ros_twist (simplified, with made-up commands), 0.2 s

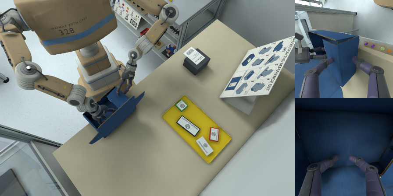R 516 -73 823, 16 25 -95, -28 94 20, 25, tips 0 -21 145, 0 20 146. L 423 55 865, 40 -62 -68, -20 66 -72, 46, tips 0 29 146, 0 -33 146. Base. Camera 873 -12 1860, -33 17 -93, 48 88 -1

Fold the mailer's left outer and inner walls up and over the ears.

right_twist: {linear: {x: 0.001, y: -0.002, z: -0.001}, angular: {x: 0.00, y: 0.00, z: 0.00}}
right_gripper: {position: 0.037}
right_thumb: {thumb_x: 0.000, thumb_y: 0.000, thumb_z: 0.000}
right_index: {index_x: 0.000, index_y: 0.000, index_z: 0.000}
left_twist: {linear: {x: 0.014, y: -0.033, z: -0.025}, angular: {x: 0.74, y: 0.21, z: 0.02}}
left_gripper: {position: 0.040}
left_thumb: {thumb_x: 0.000, thumb_y: -0.007, thumb_z: -0.002}
left_index: {index_x: 0.000, index_y: 0.016, index_z: -0.002}
cmd_vel: {linear: {x: 0.000, y: 0.000}, angular: {z: 0.00}}
